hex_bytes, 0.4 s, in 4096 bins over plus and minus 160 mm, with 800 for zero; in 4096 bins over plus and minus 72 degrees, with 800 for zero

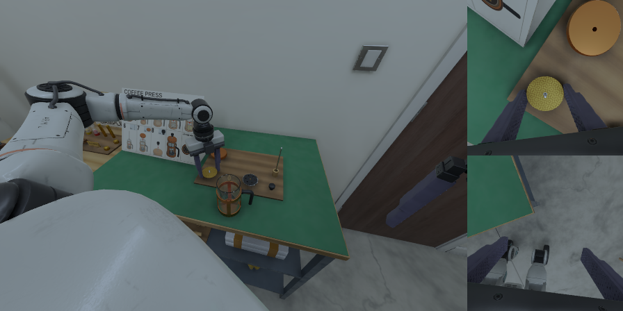R 331 258 90, 0 100 0, 74 0 -67, 128. L -100 461 451, 0 100 0, 87 0 49, 64. Base. Head 42 40. Camera 492, 0 64 77, 100 0 0

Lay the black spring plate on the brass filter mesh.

8008008008008008000007FF80078080080080063C800800800800800
